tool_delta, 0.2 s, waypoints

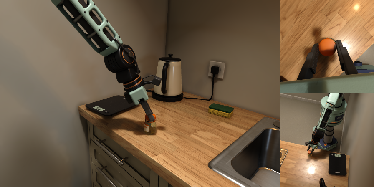R 49 278 587, 48 88 3, 6 0 -100, 36. Camera 338, 1 31 95, 100 -3 0

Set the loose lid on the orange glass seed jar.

R497499503500500500511
